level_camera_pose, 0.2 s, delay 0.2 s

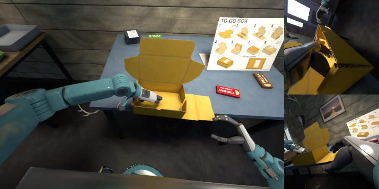R 322 482 174, -90 25 35, 22 -42 88, 58, tips 15 8 125, 21 81 125, 4 82 125. L 39 507 329, 9 92 39, -99 4 14, 73, tips 12 -1 124, 20 -90 126, 4 -87 126. Base. Head 4 54. Camera 1325, 0 81 59, 100 0 0
R580620293410525535522458588058t500500500i500500500m500500500 L510627332509592539401504514073t500500500i500500500m500500500 B500500500 E500500

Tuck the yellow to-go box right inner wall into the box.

R584639291420528553527438574056t500503500i500502500m500500501 L509630333509592538401504514058t503491501i501505500m500499500 E501500
